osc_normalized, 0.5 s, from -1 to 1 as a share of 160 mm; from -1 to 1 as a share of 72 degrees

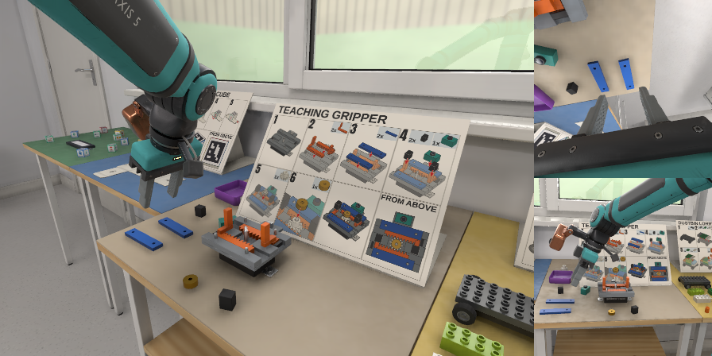R 560 130 119, 19 40 -90, -90 44 0, 50. Camera 78 -177 351, 92 19 -35, 20 -98 -1

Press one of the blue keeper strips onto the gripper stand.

[0.055, 0.181, -0.284, 0.008, -0.006, 0.004, 0.09]
